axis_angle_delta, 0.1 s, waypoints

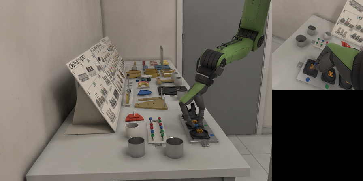R 339 -238 51, 1 31 -95, 70 -68 -22, 0, tips 16 37 124, 16 57 126, 7 44 66, -10 42 58. Base. Camera 985 229 406, -61 -74 -28, -76 65 -4

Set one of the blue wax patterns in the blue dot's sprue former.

position: 0.0 0.1 -0.2; rotation: -0.89 -0.36 -0.26 0.2; thumb: 0.0 0.6 -0.2; index: 0.1 -0.6 -0.2; middle: 0.0 0.0 0.0; ring: 0.0 -0.1 0.1
base: 0.0 0.0 -0.1
